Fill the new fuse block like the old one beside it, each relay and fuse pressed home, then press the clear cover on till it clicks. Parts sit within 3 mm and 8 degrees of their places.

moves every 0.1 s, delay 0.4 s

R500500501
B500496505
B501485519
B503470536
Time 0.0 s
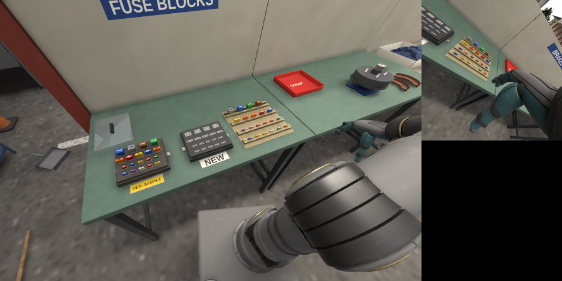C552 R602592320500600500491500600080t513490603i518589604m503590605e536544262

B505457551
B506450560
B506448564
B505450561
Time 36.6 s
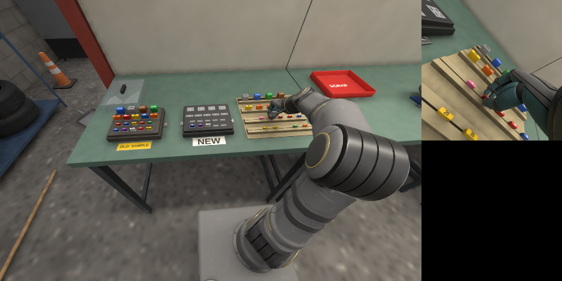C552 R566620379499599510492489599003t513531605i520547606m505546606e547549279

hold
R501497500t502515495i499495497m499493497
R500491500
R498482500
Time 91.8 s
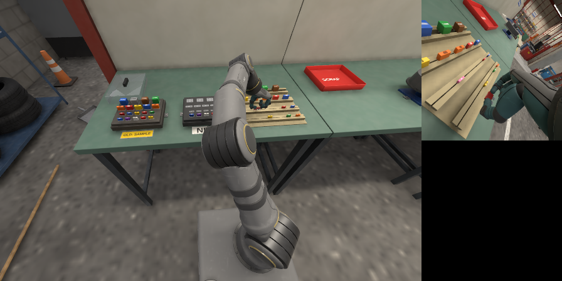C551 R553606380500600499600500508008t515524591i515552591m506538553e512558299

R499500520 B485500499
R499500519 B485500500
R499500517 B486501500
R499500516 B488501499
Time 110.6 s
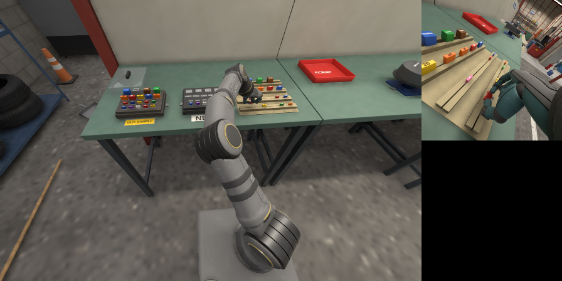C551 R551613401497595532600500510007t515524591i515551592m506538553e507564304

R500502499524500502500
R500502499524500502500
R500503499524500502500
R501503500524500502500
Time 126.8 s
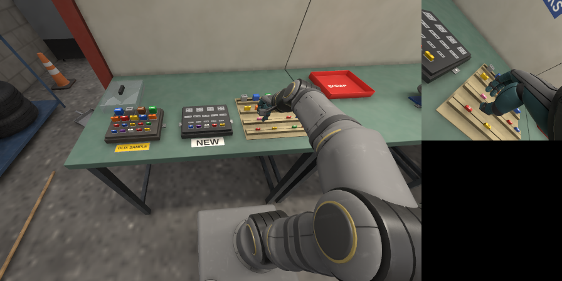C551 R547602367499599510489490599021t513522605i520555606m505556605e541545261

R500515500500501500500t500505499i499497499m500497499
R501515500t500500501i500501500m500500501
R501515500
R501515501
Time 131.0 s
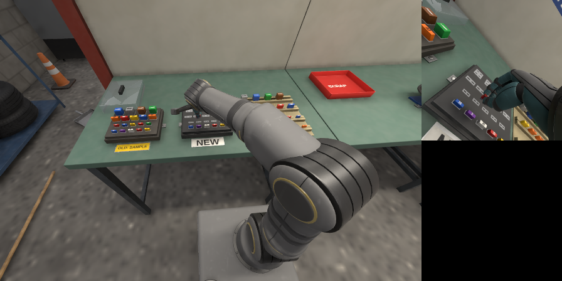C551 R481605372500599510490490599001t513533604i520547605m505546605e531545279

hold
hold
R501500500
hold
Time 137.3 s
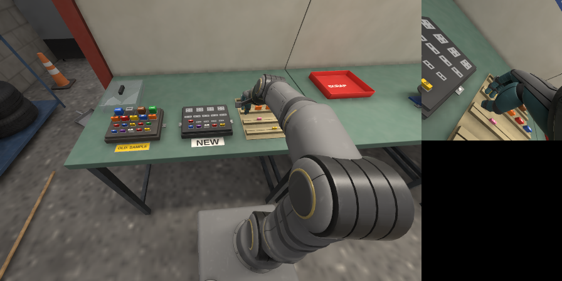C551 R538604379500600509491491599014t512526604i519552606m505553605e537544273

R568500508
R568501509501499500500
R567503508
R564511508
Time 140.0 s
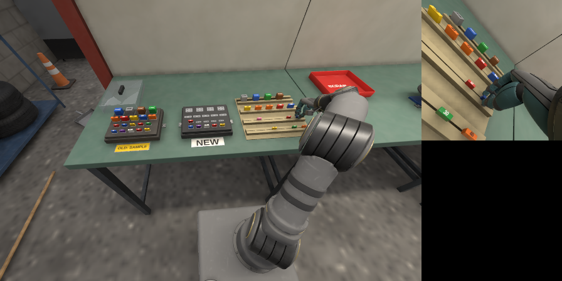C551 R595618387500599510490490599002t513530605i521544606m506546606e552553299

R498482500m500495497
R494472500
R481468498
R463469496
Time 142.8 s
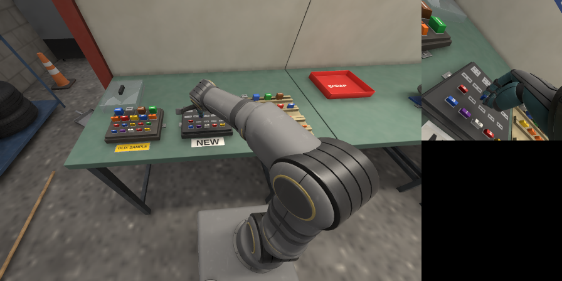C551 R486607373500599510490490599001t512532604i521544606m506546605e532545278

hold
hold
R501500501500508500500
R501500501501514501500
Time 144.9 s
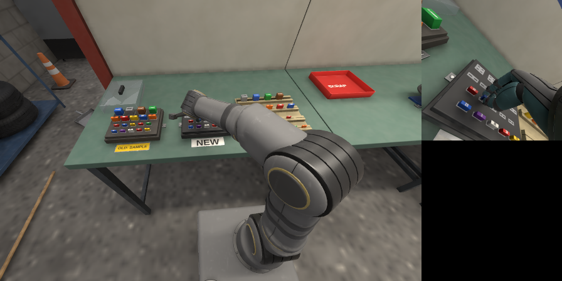C551 R485611373500599512503488599000t512532604i521544606m505546605e531545280

R501500501
R500495501
R500493502499499500500
R500492502
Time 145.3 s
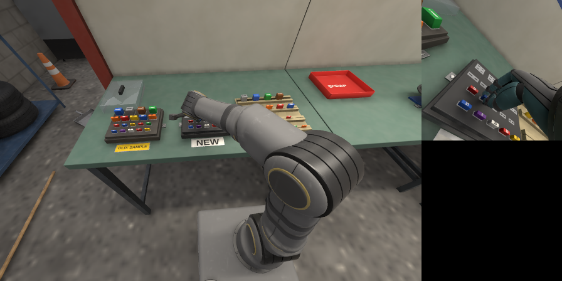C551 R485612373500599512503488599000t512532604i521544606m505546605e531545280

R501495501500498500500
R501497501
hold
hold
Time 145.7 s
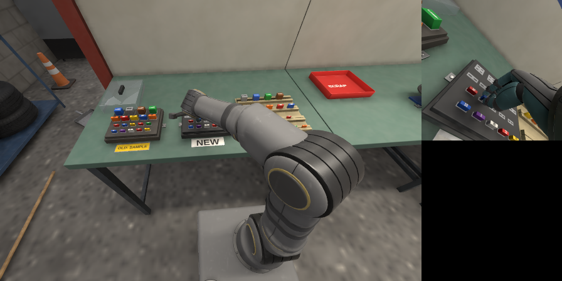C551 R485610373500599512502488599000t512532604i521544606m505546605e531545279

hold
R501501501498502500500
R501503501497503501500
R501506501497503501500
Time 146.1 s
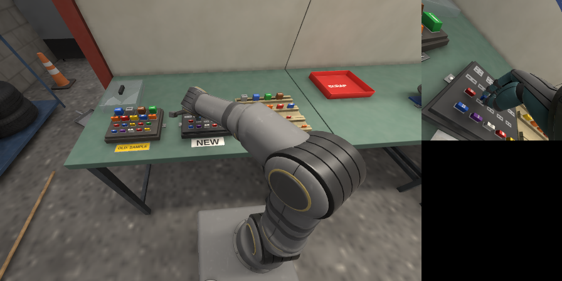C551 R485609373500599512501488599000t512532604i521544606m505546605e531545279

R501508500
R501508500
R501507500
R501506500
hold
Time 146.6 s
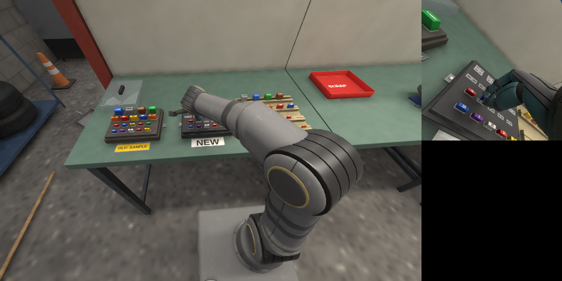C551 R485610373499600509503491600000t512532604i521544606m505546605e531545281

R501505500
hold
hold
R501508500t505527487i495486493m499488494
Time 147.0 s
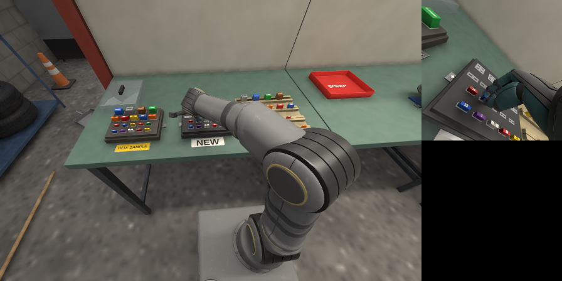C551 R485612373499600509504491599000t512532604i521543606m505546605e531546281

R501512499t508538475i493479488m499482489
R501515499t508540473m500481488
R501517499i492477486m501482488
Rt505534476i492476487
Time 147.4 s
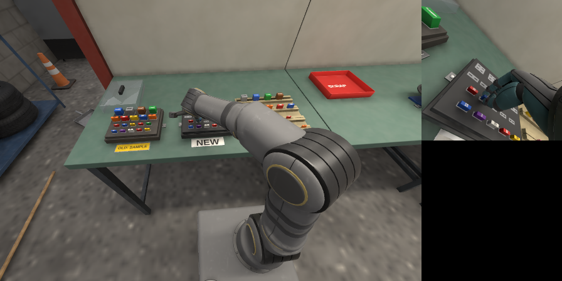C551 R485612373499600509504491599000t512532604i521543606m505546605e531546281

hold
R499513501
hold
R499513501
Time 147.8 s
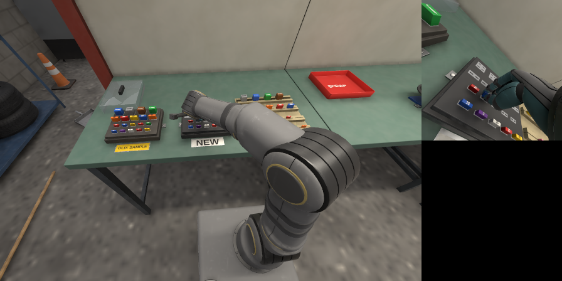C551 R485613372499599510504490599000t515540601i522549607m504545605e531546281

hold
R500512501t503527482i492475488m499483489
R500510501t503525484m499485490
R501508501t502524486i493477490m499486491
R501506502t502523487i493478490
R501506502t501522488m499487492
Rt501521488
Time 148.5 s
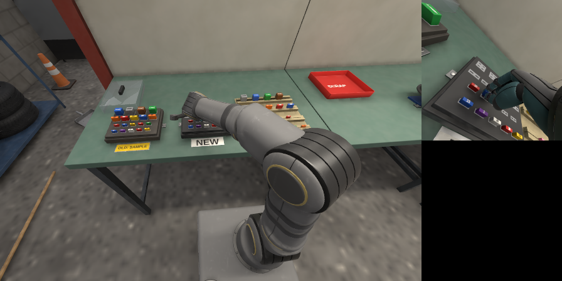C552 R486615367499599511507490599000t515540601i522549607m505545605e529547274

Ri494479491
R501506501
Rt501521489m499488493
Rt501520489
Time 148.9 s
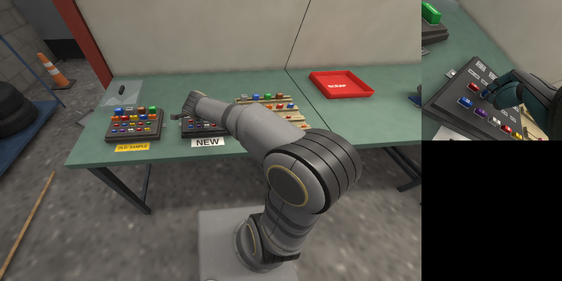C550 R486613373499600510504490599000t516540601i522549607m505545605e531545281

Rt500518491i497480492m500489494
R503505502t500514493i498481493m501499499
R504504503t500512495i499482494m501505503
Rt499511495i499483494m500506503
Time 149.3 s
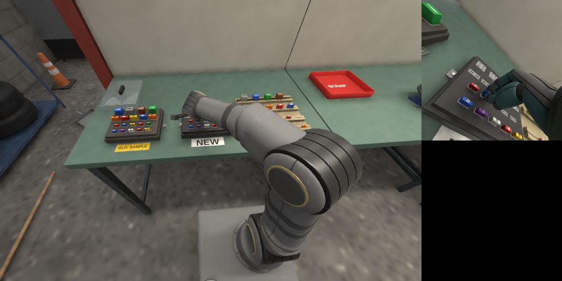C550 R486613373499600510504490599000t515540601i519550607m504543604e531545281

R502503503t497510496i494485495
Rt497510496i494486495
Rt497509496
R502503502
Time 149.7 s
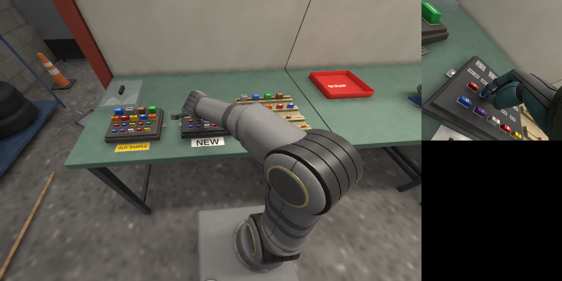C550 R486613373499600509504491599000t517539602i524549607m505540602e531545281

Rm500503502
Rt497509497i497486495
hold
Rt499492501i499500500m500499499
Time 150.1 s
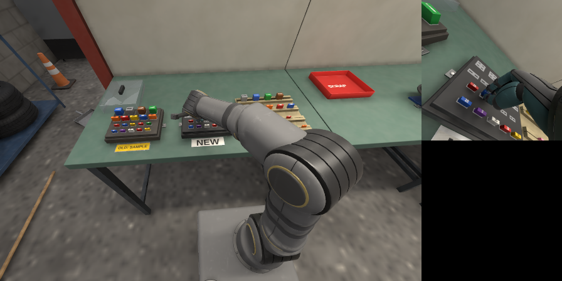C551 R486613373499600509504491600000t516538602i521549607m505541603e531545281

Rt500494500i499500500
Rt501495500
Rt501493500m500501500
Rt499492501m500502501
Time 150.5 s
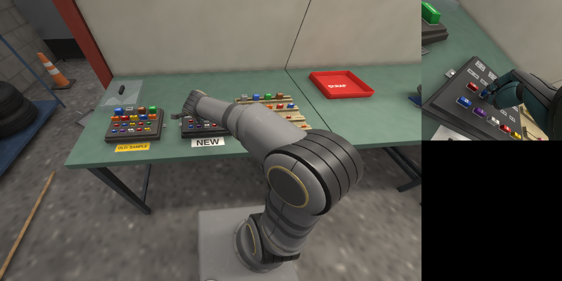C551 R486613373499600509504491600000t516538603i522549607m505542603e531545281

Rt498494501
Rt499498501m500501501
Rt499499501
Rt500500501
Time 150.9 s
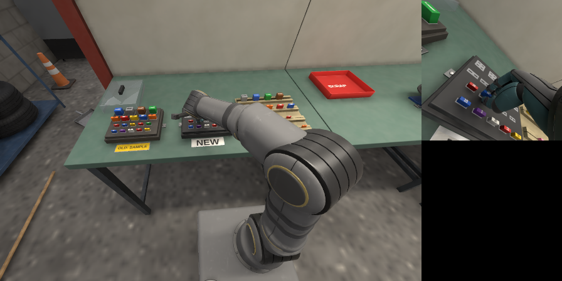C551 R487613373499600509504491600004t516529603i521549607m505541602e531545280

Rt501500502
Rt501499502
Rt501497502
Rt500496501
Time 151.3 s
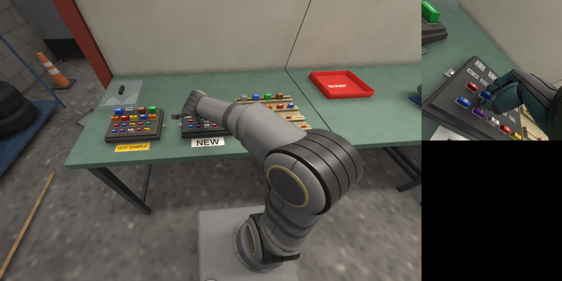C551 R487613373499600509504491600005t516528604i521549607m505542603e531545281

Rt501495500
Rt496502499i499500498m501507502
R501502501t495497499i499505498m501512502
R502500501
R503498502t495496500
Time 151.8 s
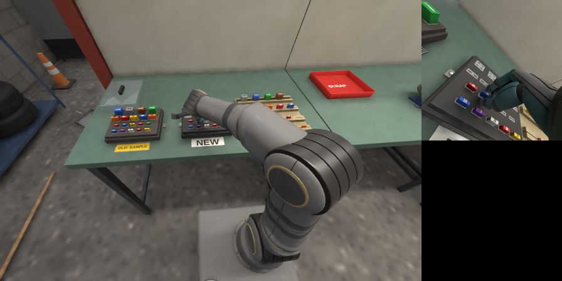C551 R487613373499600509504491600005t516528605i521549607m505542603e531545281

R503497501t496496500i500502500
R502496501t498497500
R501496501t501500500
hold
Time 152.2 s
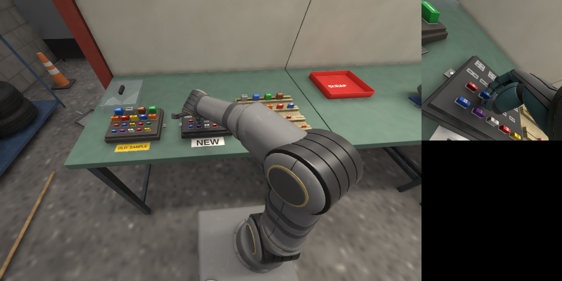C551 R487613373499600509504491600013t513527604i520553605m505553605e531545280

hold
Rt501501500
hold
hold
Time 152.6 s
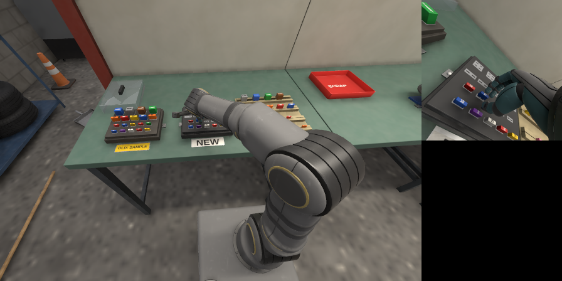C551 R487612373499600509504491600017t511524604i520554605m506554605e531545280

R496500500501493499500t501501500m500499500
R493500500502486499500t501505499i499497499m500497499
R493499500502487499500t501501500i500499500m500499500
R497499501501492500500t501505499i499497499m500497499
R499499501t500498501i500500501m500501501
Rt500502500i500499500m500498500
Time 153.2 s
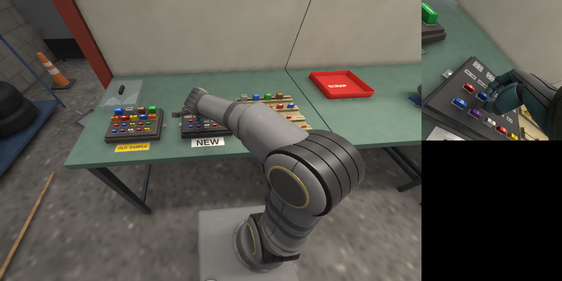C551 R487612373500600509502491600016t512525604i520554605m506554605e531545280

Rt500497501i500501501m500501501
hold
R501500500t500503500i500496500m500495500
R501501500i500494500
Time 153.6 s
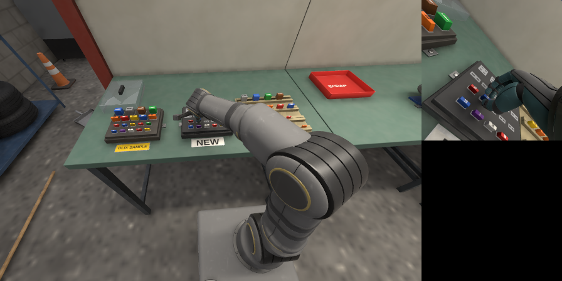C551 R485612373499599511490489599011t513528604i520552605m506552605e532545279

Rt500505500m500494500
Rt500504500i500494500m500495500
Rt500502501i500494500
Rt500504498i500497498m499497498
Rt501511495i499495497m499495496
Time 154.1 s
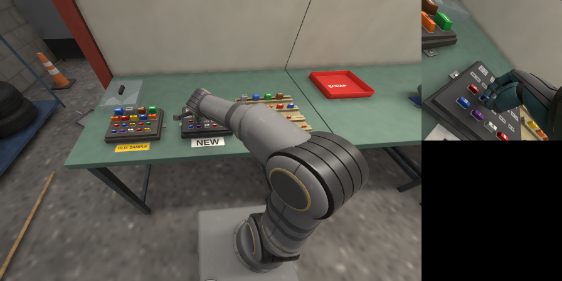C551 R485612373499599511490489599005t513530604i520548606m506548605e532545279

Rt502517493i498494497m499494496
hold
Ri498493497
Rm500493497
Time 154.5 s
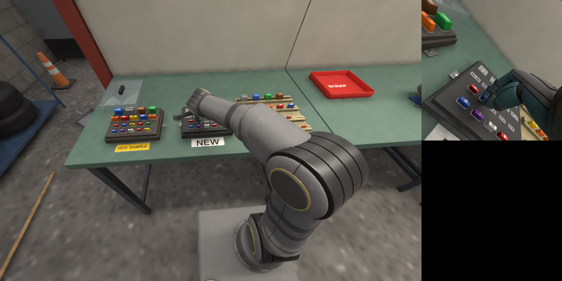C551 R485612373499599511490489599002t513530605i520545606m505545605e532545279

hold
hold
R501501500
R501503500
R501504499
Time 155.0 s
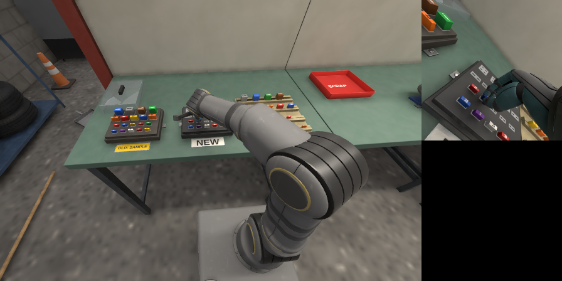C551 R485612373499599511490489599001t513532604i520545605m506545605e532545279

hold
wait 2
R501507500t502518492i498491496m499491495
R501510500t504530483i496484492m498485491
R501513499t506537475i495480489m497481488
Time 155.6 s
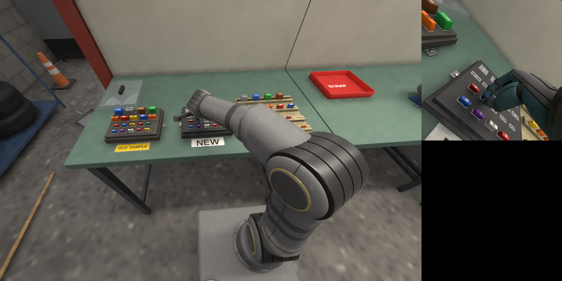C551 R485612373499599511490489599000t513532604i520545605m506545605e532545279

R501515499
R501515499m498481488
hold
hold
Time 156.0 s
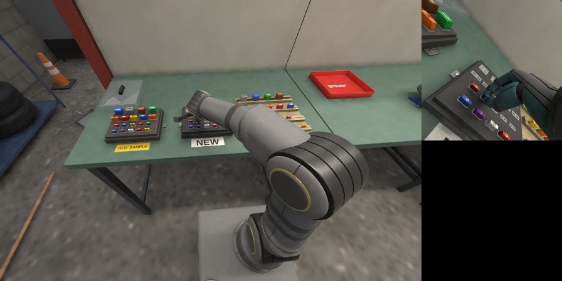C551 R485613373499599511490488599000t513533603i520545605m506545604e532545279

R501512500498500499500
hold
hold
hold
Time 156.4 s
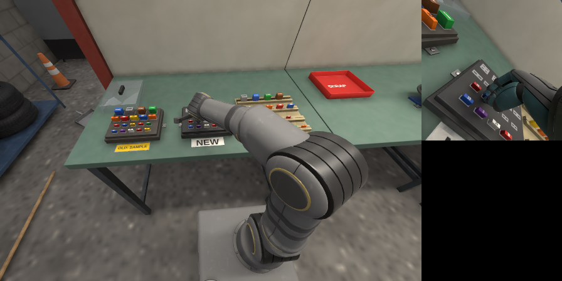C550 R485614373498599512490488599000t513535603i520546605m505546605e531545280

R501506500t503520490i497489495m499489494
R501501500t501500500i500499500m500499500
R501499500t500499500i500501500m500501500
R502498500t500498500i501501500m501501500
R501493500t500498499i500502499m500501499
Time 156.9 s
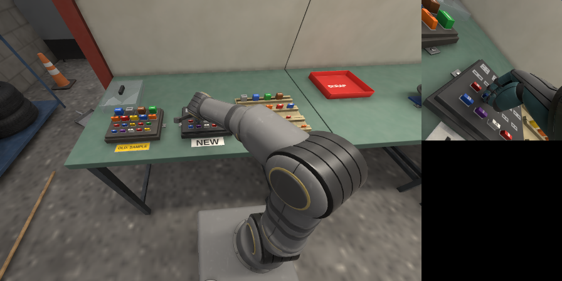C550 R485613373499599511490489599000t513535603i520546605m505546605e531545280

R502487500t500498500i500502500m500502500
R508480500t500495501i500504500m500504500
R518477499
R534480498t500496501
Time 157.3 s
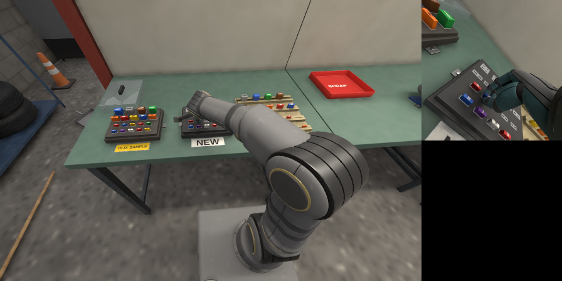C551 R485613372499599510490490599004t513532603i520549606m505549605e532545279

R549485498
R559492497
R563496497t500499501
R564499496
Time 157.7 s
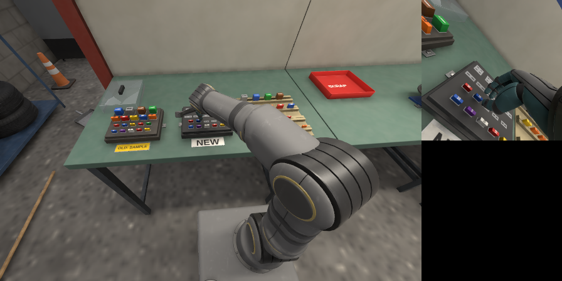C551 R489607372499599510490490599011t513528604i520552606m505552605e532545276

R565500497
R565500497
R565500497
R564500497
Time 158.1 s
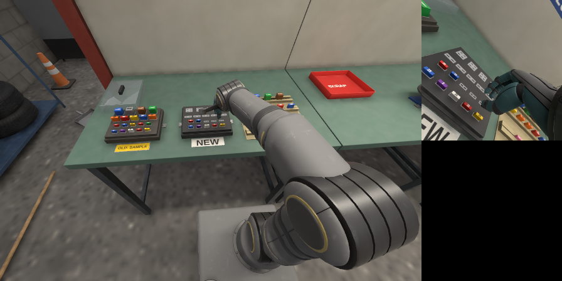C551 R510604371499599510490490599014t513526604i520553606m505553605e535544266

R564501496
R564502496
R564504497
R561511497
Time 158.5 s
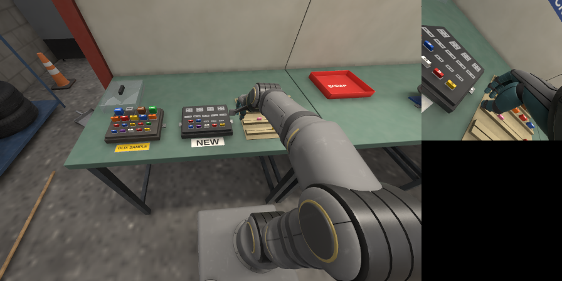C551 R532604370499599510490489599014t513526605i520553606m505553605e538545263

R555519498
R541527498
R525531499
R512528499
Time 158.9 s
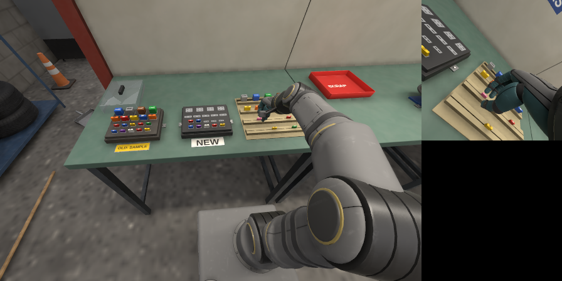C551 R553605369499599510490490599014t513526605i520553606m505553605e540545265

R505522500
R502513500
hold
hold
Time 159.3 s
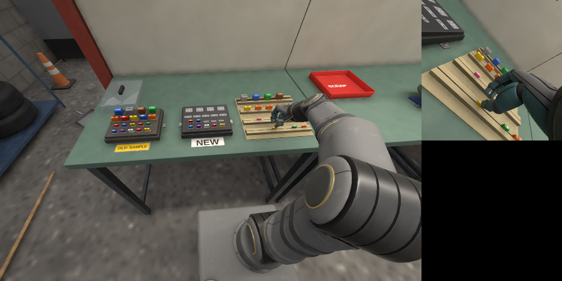C551 R564613369499599510490490599014t513526605i520553606m505553605e541545270

hold
hold
hold
R500500501
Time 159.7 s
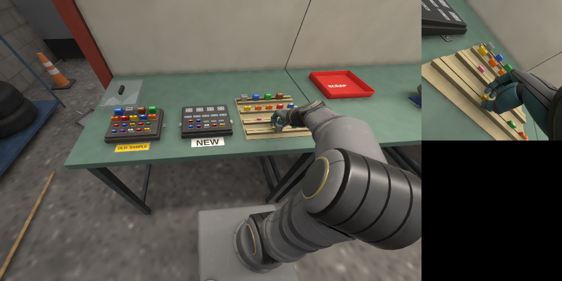C551 R564618369499599510490490599014t513526605i520553606m505553605e541545272

R499500501
hold
hold
R500500501
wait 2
R502500501t500506500i500494500m500495500
R502501500
R502501500t500506500i499494500m500494500
Rt500506500i499493500m500494500
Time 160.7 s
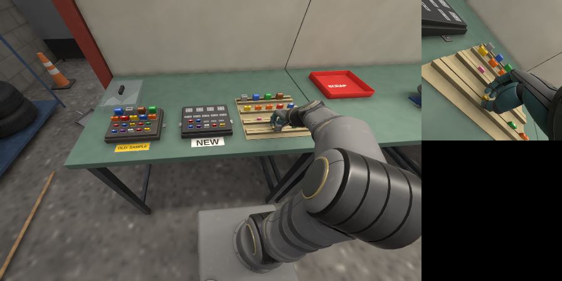C551 R564618369499599510490490599014t513526605i520553606m505553605e541545272

Rt500501500m500494500
R501500501t500504499i500497499m500499499
Rt501509497i499496498m500498498
R501499501t501515494i499496497m500497497
